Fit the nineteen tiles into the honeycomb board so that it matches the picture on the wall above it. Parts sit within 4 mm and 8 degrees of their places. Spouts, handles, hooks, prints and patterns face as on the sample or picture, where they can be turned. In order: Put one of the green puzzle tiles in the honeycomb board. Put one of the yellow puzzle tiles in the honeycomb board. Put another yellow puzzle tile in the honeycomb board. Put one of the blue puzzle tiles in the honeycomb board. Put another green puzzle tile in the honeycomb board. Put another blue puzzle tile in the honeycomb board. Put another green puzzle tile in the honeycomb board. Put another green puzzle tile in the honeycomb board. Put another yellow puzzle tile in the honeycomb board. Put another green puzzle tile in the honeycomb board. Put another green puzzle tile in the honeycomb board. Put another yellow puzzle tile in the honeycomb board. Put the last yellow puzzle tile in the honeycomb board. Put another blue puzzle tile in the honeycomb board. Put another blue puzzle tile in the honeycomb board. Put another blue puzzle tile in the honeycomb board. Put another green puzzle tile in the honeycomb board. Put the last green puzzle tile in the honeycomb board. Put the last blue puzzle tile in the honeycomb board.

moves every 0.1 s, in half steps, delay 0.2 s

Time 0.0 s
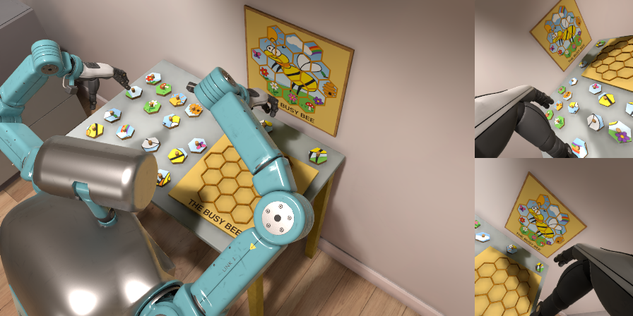C553 R500695420500600500574500567096t515488623i521606624m504606625e513669341 L397716470500600500426500433096t515512623i521394624m504394625e324714446

hold
Lm500502500
Li498500500m500519499
Li496500500m500544485
Li495500500m501555462
Lm502541456
Li498500500m502517469
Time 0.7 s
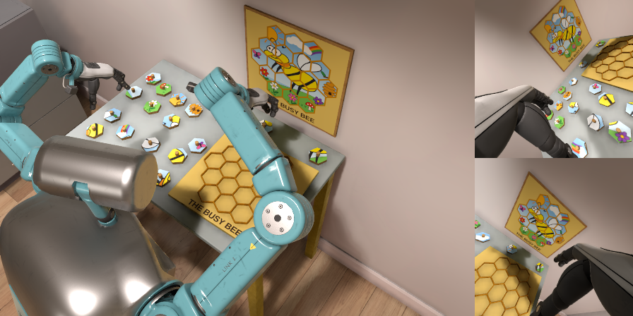C553 R500695420500600500574500567096t515488623i521606624m504606625e513669341 L397716470500600500426500433080t515512623i517394624m504439609e324714446

Lm501504487
Lm500501494
Li500501500m500500496
R501502496 Lt500494501i500506501m500500497
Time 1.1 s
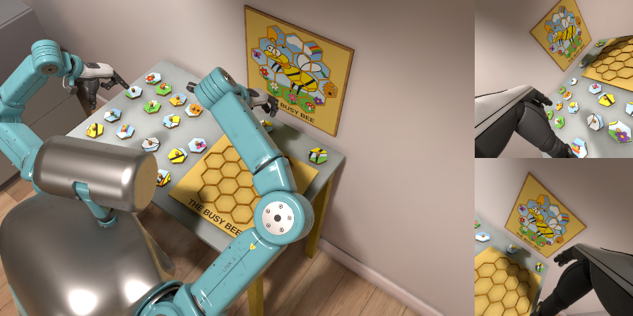C553 R500695420500600500574500567096t515488623i521606624m504606625e513669341 L397716470500600500426500433072t515512623i516395624m506456577e324714446

R504504491 Lt500489501i500511501
R509512471500498500500 Lt500488501i500514501
R517524448500496500500 Lt500487500i500514500
R525534425500494500500 Lt500488500i500513500
